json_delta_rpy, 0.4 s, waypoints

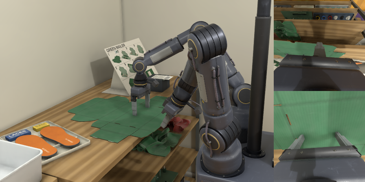R 513 -97 15, 1 0 -100, 8 100 0, 110. L 317 84 38, 50 -5 -87, 9 100 -1, 0. Base. Camera -160 1219 578, 44 -84 -30, -89 -45 -4

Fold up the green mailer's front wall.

{"right": {"position": {"x": -6.6, "y": -0.3, "z": -8.6}, "rotation": {"roll": -0.1, "pitch": 0.9, "yaw": 0.0}}, "left": {"position": {"x": -0.5, "y": -0.9, "z": 0.4}}, "base": {"forward": -0.1, "left": -0.1, "turn_left": 0.0}}
